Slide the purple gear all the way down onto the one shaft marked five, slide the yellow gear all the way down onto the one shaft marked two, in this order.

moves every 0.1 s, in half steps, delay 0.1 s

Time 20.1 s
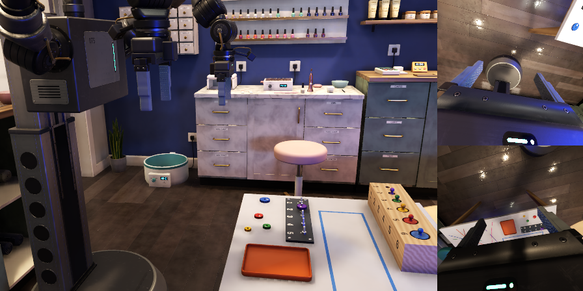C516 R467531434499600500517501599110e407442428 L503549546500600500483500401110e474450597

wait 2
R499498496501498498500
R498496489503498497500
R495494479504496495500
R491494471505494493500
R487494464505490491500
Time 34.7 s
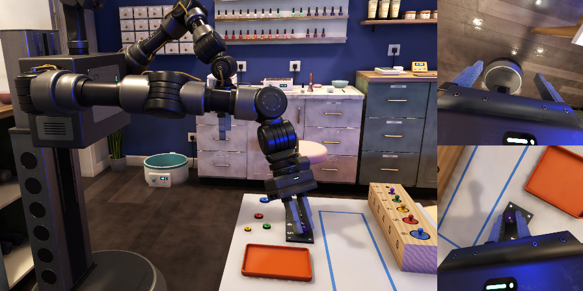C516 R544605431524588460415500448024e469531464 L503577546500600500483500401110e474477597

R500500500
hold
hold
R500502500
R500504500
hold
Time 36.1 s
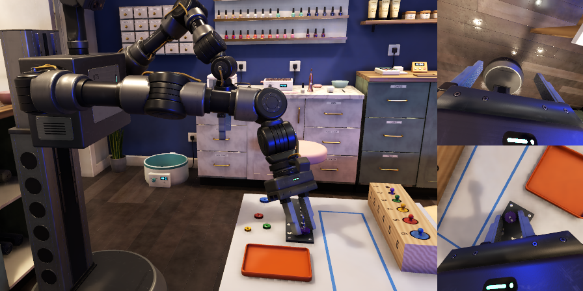C516 R545605432524588460415500448035e469531464 L503577546500600500483500401110e474477597

R498494499
R498480499
R500470500
R498470499
R489474502502500501500
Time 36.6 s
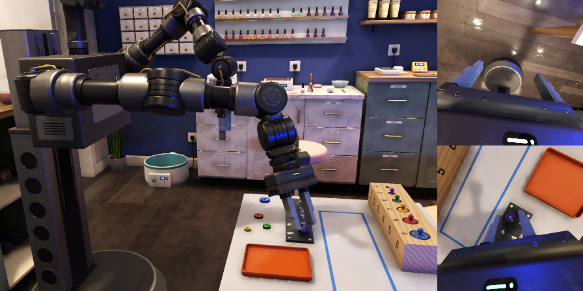C516 R544600432524588460415500448035e468528464 L503577546500600500483500401110e474477597

R473480505504500501500
R452486509505500504500
R433490515507500505500e460464422
R424492518507500505500e453458424
R415498519507500505500e451458430
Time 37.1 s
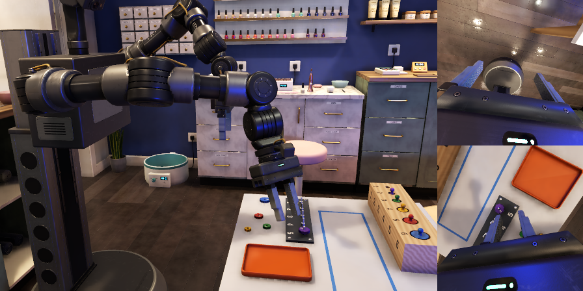C516 R531597435522591464415500448035e460519446 L503577546500600500483500401110e474477597

R422504517507500505500e457462447
R429512515509500505500e465468460
R442514514508500507500e474480472
R459512509508502507500
R477506505
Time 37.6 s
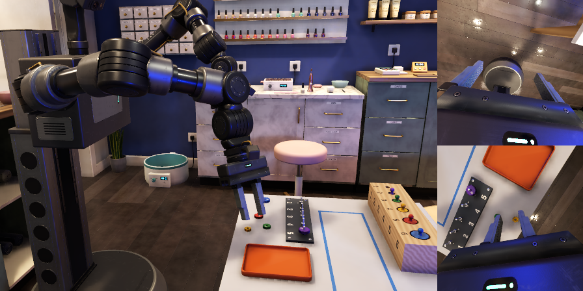C516 R515599438519593469415500448035e451513436 L503577546500600500483500401110e474477597

R490502503504500501500
hold
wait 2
R500500500
hold
hold
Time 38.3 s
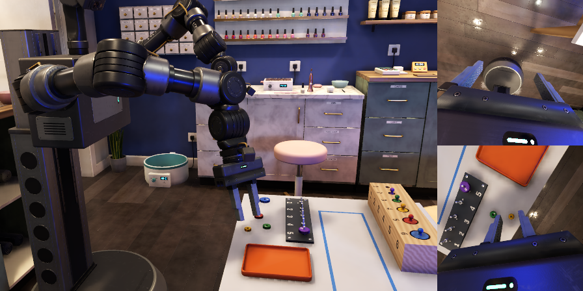C516 R514599439518594471415500448035e450513435 L503577546500600500483500401110e474477597

R500514500500500500490
R502528501
R502534501
R500528500
R500518500
R500512500
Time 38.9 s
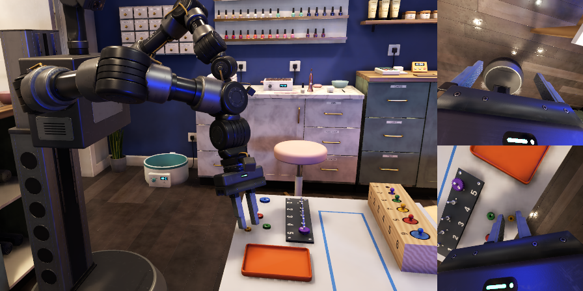C516 R514605438518594471415500448025e452517435 L503577546500600500483500401110e474477597

hold
hold
hold
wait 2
R499500502500500500475
hold
